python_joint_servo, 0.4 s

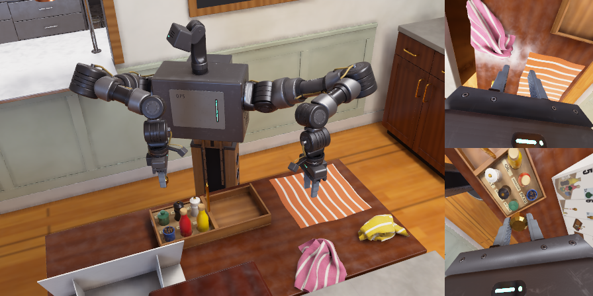R joints 124 9 -108 112 -65 26 -89, 443 -59 260, 0 0 -100, 97 23 0, 32. L joints 146 61 -143 122 -77 20 81, 401 450 242, 0 0 -100, -87 -49 0, 40. Torso joints 764. Base. Camera 1634 423 1272, -80 -18 -57, -19 98 -4
right.servo_j([2.160, 0.153, -1.891, 1.955, -1.142, 0.458, -1.562])
right.gripper.move(0.032)
left.servo_j([2.554, 1.060, -2.493, 2.126, -1.336, 0.355, 1.413])
left.gripper.move(0.040)
torso.move(0.764)
base.move(0.000, 0.000, 0.000)

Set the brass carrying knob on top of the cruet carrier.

right.servo_j([2.186, -0.001, -1.829, 1.946, -1.095, 0.481, -1.692])
right.gripper.move(0.000)
left.servo_j([2.553, 1.062, -2.494, 2.129, -1.334, 0.351, 1.414])
torso.move(0.765)
